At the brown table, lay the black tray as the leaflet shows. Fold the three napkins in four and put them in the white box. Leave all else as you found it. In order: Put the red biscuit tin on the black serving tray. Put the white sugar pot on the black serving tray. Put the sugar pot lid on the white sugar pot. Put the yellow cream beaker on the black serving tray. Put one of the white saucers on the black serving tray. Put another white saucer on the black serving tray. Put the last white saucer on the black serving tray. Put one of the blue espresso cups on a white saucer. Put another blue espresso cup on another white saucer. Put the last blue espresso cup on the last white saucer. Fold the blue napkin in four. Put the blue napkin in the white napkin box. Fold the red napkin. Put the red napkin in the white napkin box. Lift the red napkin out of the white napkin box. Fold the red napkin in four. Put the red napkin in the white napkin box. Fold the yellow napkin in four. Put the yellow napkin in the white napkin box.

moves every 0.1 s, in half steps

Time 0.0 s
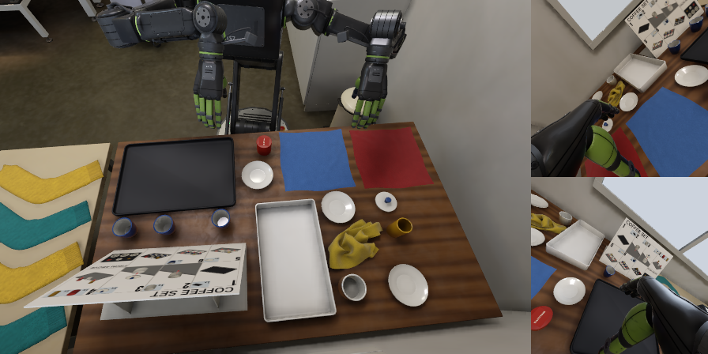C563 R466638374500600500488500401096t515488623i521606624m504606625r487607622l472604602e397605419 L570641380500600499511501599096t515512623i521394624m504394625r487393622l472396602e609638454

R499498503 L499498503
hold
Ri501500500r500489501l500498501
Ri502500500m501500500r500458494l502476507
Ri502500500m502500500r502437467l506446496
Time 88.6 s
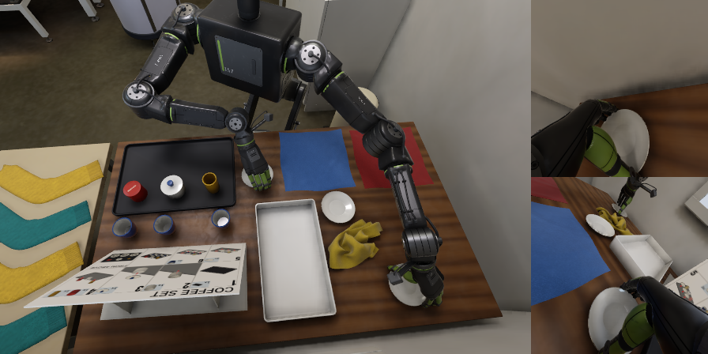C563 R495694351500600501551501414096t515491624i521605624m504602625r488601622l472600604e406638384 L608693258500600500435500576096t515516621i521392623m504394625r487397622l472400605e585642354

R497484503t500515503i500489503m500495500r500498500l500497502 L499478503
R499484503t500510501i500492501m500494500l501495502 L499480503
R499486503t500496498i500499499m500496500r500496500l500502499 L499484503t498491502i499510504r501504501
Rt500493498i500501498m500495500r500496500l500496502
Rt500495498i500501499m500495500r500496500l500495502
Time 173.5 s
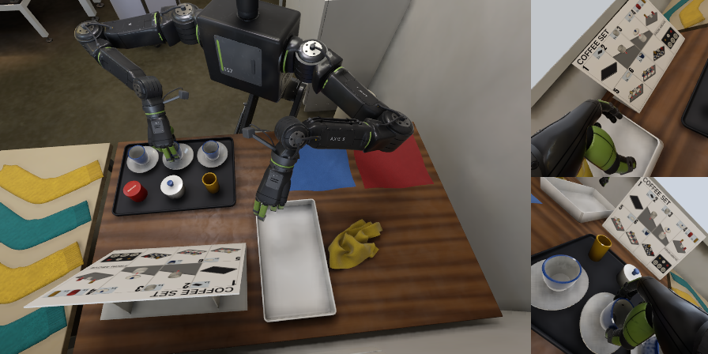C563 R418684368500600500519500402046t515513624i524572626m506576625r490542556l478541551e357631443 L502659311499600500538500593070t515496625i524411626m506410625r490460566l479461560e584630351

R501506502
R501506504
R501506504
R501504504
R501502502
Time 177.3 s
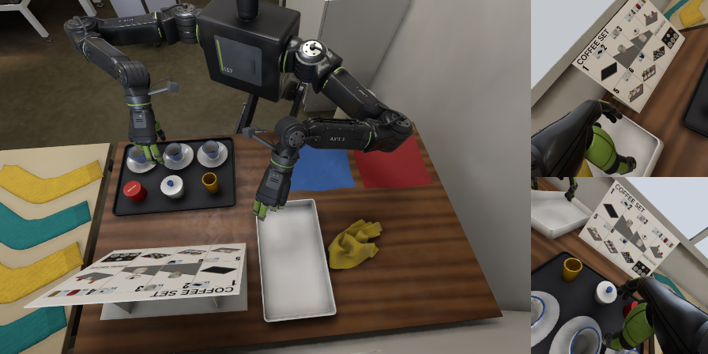C563 R416662354500600501503501400072t515504625i523593626m506590625r490540566l479539559e359621432 L502659311499600500538500593070t515496625i524411626m506410625r490460566l479461560e584630351

R490480435500522500500t500498500i500502500m501500500r500500501l500500501
R492482441498520501500t500504500i500498500m500498500r500500499l500500499
R491486450498518501500t500499500i500497500m500501500r500500501l500500501
R493488460498514501500m500501500
R495490472498510501500t500499500i500502500m500500499
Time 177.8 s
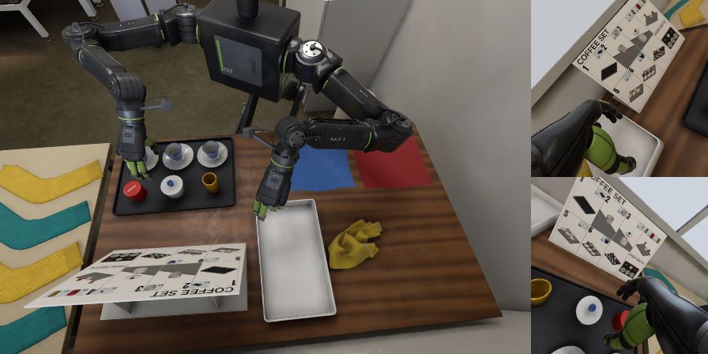C563 R414659339500600500486500401069t515505625i523590626m506589625r490540566l479539560e365618420 L502659311499600500538500593070t515496625i524411626m506410625r490460566l479461560e584630351

R497492482498506501500t500506500i500499500m500497500r500501499l500500499
R497496493t501513499i500496500m500493499r500500497l501500497
Rt501514499i500494500r500500497
R501498502500500500500t500493499i500500499m500504500r500500501l500500501
Rr500500502l500500502
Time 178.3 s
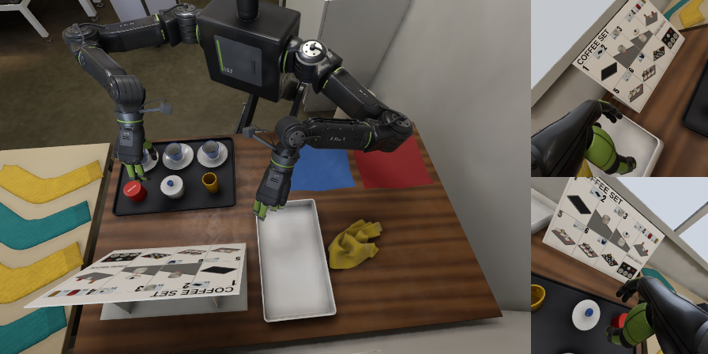C563 R414658337500600500484500401060t515512624i523587625m506586625r490540565l479539558e366617418 L502659311499600500538500593070t515496625i524411626m506410625r490460566l479461560e584630351

Ri500503500r500500502
R499498503r500500501
hold
B498501503
B491505511
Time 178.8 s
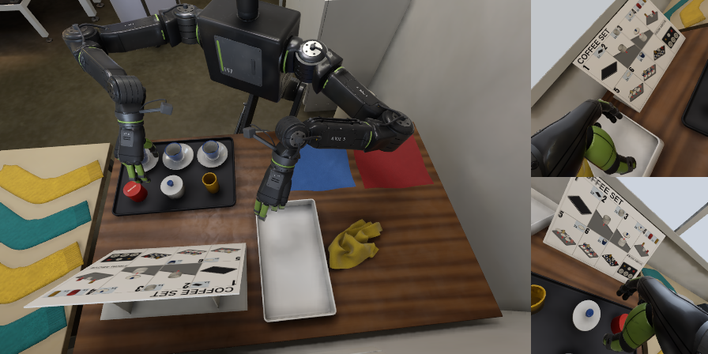C563 R415658337500600500485500401070t515504624i523590626m506589625r490540566l479539559e366617418 L503660311500600500537500593070t515496625i524411626m506410625r490460566l479461560e585630351

B481511522
L507494508500500500500 B470517532
B461522542
B454525551
B449527557
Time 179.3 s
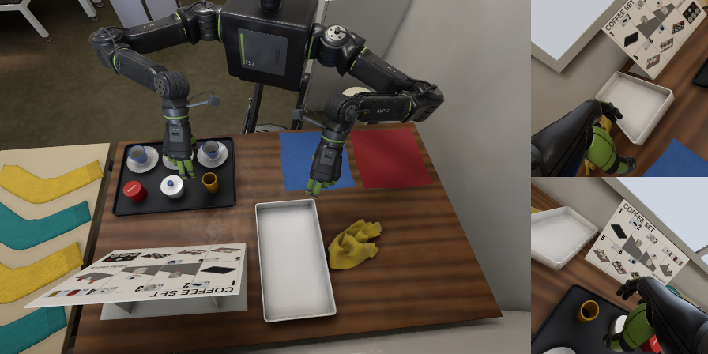C563 R450658342500600500501500400070t515504624i523590626m506589625r490540566l479539559e387617414 L542659330500600500522500597070t515496625i524411626m506410625r490460566l479461560e612630378

B445529560
B443529563
L498498501 B443529563
B446528560
L496498501 B450527555
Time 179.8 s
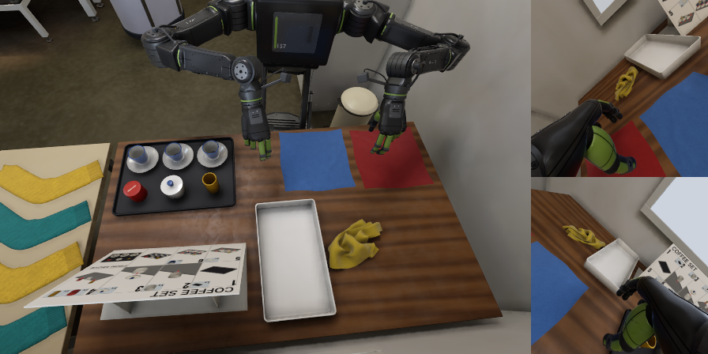C563 R501658359500600500524500403070t515504624i523590626m506589625r490540566l479539559e422617414 L593659369499600500499500600070t515496625i524411626m506410625r490460566l479461560e650630432

B456524549
B464519541
B473515531
B483510520
B493504508
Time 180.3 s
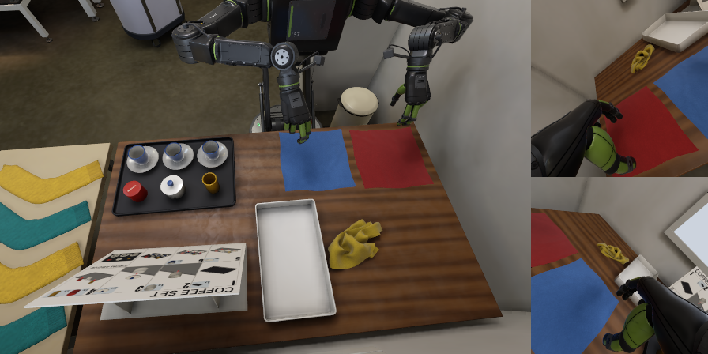C563 R526658372500600500535500406070t515504624i523590626m506589625r490540566l479539559e443617418 L615659394499600500487500599070t515496625i524411626m506410625r490460566l479461560e666630467

hold
hold
hold
hold
hold
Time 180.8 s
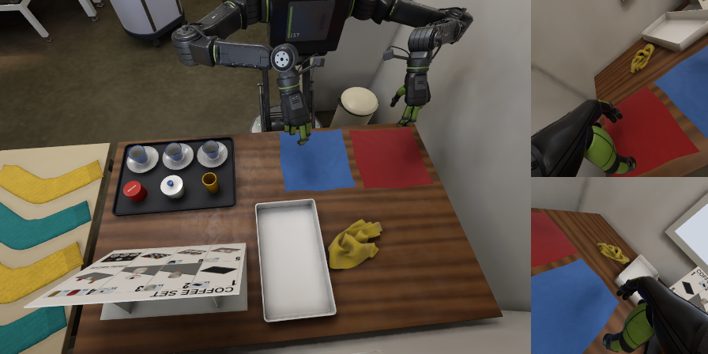C563 R525658371500600500535500406070t515504624i523590626m506589625r490540566l479539559e444617418 L614659392500600500487500599070t515496625i524411626m506410625r490460566l479461560e666630468

hold
hold
hold
R499498503
R502498506501502497500
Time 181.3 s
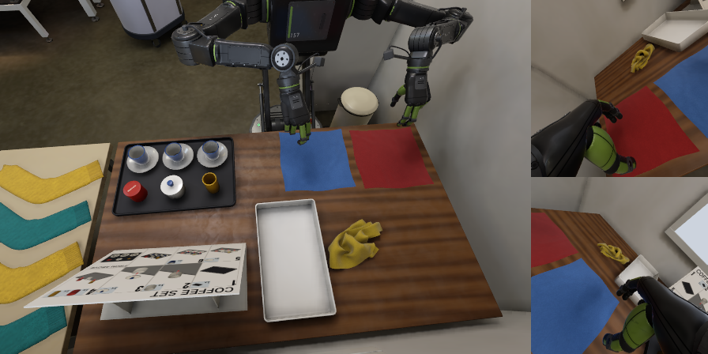C563 R525658372500600500535500406070t515504624i523590626m506589625r490540566l479539559e444617418 L615659393500600500487500599070t515496625i524411626m506410625r490460566l479461560e666630468

R506500509505504491500
R507502512510506487500
R510502515515510483500e496504501
R517502521519514477500e494502502
R523502525523516472500e493500505
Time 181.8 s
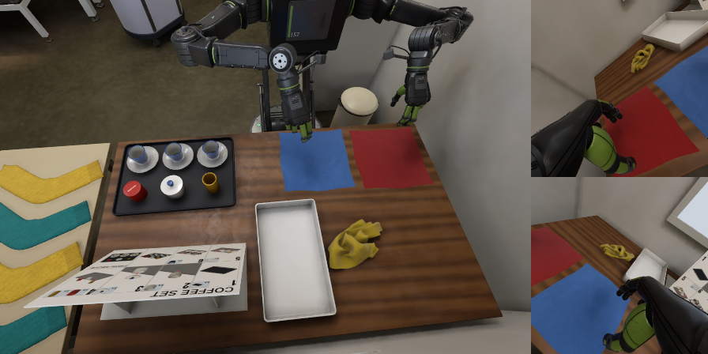C563 R530659376517598513527508404070t515504624i523590626m506589625r490540566l479539559e443618418 L615659393500600500487500599070t515496625i524411626m506410625r490460566l479461560e666630468

R526502528528520467500e490504506 L499498503
R527498530534524465500e493514503
R530488533538528461500e491514504
R531488535544532459500e486508508
R530482533550536457500e488512507
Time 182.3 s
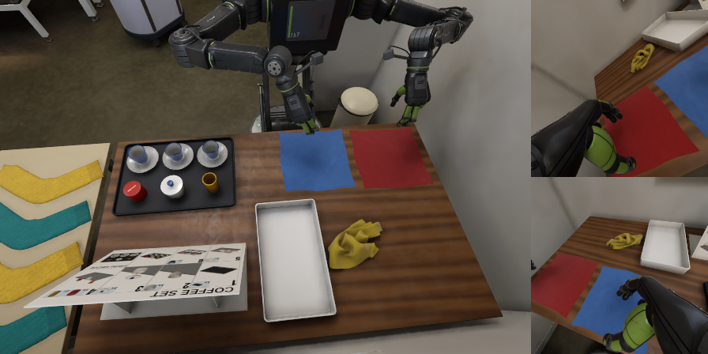C563 R539657385551579533510532406070t515504624i523590626m506589625r490540566l479539559e440620420 L615659393500600500487500599070t515496625i524411626m506410625r490460566l479461560e666630468

R531474531557540454500e487514510
R530466527563542452500e483512511
R526462522570544453500e483514511
R521452515576546453500e487514510
R516454509585548454500e485518510
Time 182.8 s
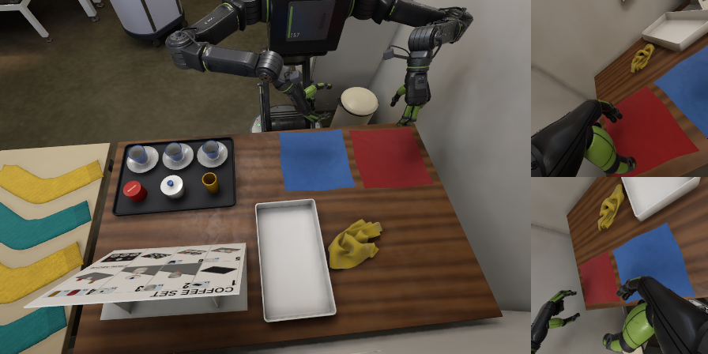C563 R549645391593516532503585448070t515504624i523590626m506589625r490540566l479539559e436624423 L615659393500600500487500599070t515496625i524411626m506410625r490460566l479461560e666630468

R513448499591548453500e485514510
R505446490596548454500e485512510
R498448479602548453500e485518512
R493444466608546451500e490516508
R487446451612546447500e492514507
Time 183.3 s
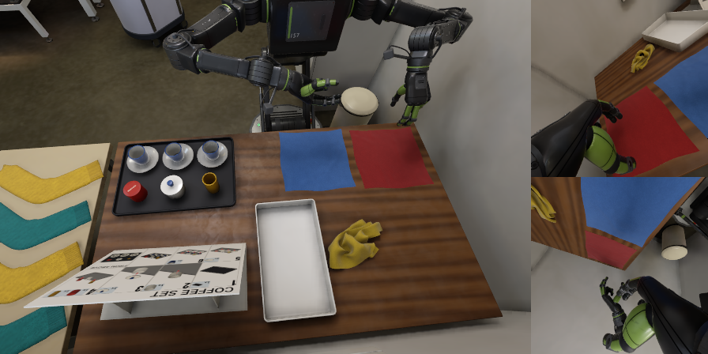C563 R550628382591467473540586531070t515504624i523590626m506589625r490540566l479539559e432628426 L615659393500600500487500599070t515496625i524411626m506410625r490460566l479461560e666630468

R481452436617546443500e492516507
R475454420618546439500e502510499
R470466407612546436500e505510496
R466478397605548435500
R464490392598550438500
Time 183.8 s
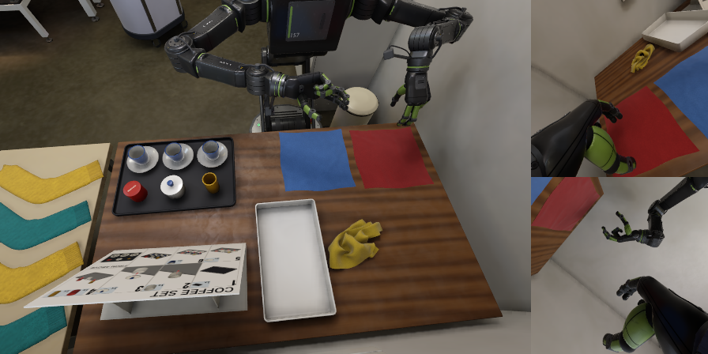C563 R542619358551487415586502551070t515504624i523590626m506589625r490540566l479539559e433630425 L615659393500600500487500599070t515496625i524411626m506410625r490460566l479461560e666630468

R463512394591550442500
R461526406583550450500e530502477
R462542420577550457500
R464554437573548462500
R469560454569546468500
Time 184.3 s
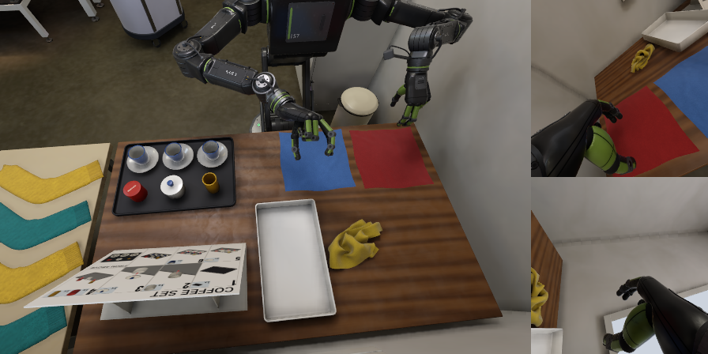C563 R529633331511551415578443476070t515504624i523590626m506589625r490540566l479539559e440630420 L615659393500600500487500599070t515496625i524411626m506410625r490460566l479461560e666631468

R474568472567544474500
R479570489564542477500
R484566502561538480500
R488562513556534484500
R489556521551532488500
